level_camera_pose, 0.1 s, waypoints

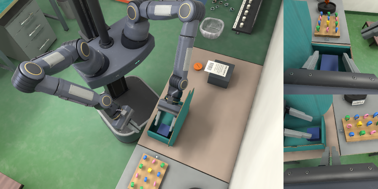R -135 1070 431, 60 74 -30, -46 0 -89, 6. L -8 1092 453, -36 60 -72, -89 1 45, 66. Base. Camera 1179, -9 86 50, 99 10 0
R466768358560574470454500411006 L498773363464560428411501545066 B500500500

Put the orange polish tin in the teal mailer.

R466768358560574470454500411008 L498771363464560428411500545066 B500500499
